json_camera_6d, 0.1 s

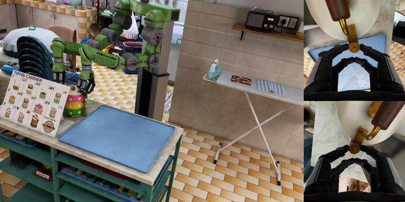R -596 -115 1731, -12 88 46, 8 47 -88, 21, tips 18 -19 146, 18 19 147, -18 6 142, -18 -6 142. L -408 -60 1675, -11 88 46, 59 -32 74, 21, tips 18 18 146, 18 -19 146, -18 -6 142, -18 6 142. Base. Camera 1761, 11 -88 -46
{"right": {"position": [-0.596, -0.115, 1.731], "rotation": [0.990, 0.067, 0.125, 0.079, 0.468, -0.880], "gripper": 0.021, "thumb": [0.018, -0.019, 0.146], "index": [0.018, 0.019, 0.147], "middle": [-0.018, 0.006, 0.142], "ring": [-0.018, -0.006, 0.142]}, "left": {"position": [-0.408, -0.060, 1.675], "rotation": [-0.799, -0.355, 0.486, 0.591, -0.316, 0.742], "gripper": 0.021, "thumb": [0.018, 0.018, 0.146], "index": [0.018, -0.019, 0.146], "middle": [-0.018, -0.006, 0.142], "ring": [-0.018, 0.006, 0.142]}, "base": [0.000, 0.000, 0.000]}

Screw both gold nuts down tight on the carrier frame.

{"right": {"position": [-0.596, -0.118, 1.737], "rotation": [0.950, 0.232, -0.207, -0.289, 0.413, -0.863], "gripper": 0.006, "thumb": [0.018, -0.004, 0.141], "index": [0.018, -0.001, 0.139], "middle": [-0.018, -0.003, 0.139], "ring": [-0.018, 0.003, 0.139]}, "left": {"position": [-0.413, -0.059, 1.669], "rotation": [-0.523, -0.447, 0.726, 0.845, -0.156, 0.512], "gripper": 0.006, "thumb": [0.018, 0.003, 0.141], "index": [0.018, -0.001, 0.140], "middle": [-0.018, 0.001, 0.140], "ring": [-0.018, -0.001, 0.140]}, "base": [0.000, 0.000, 0.000]}
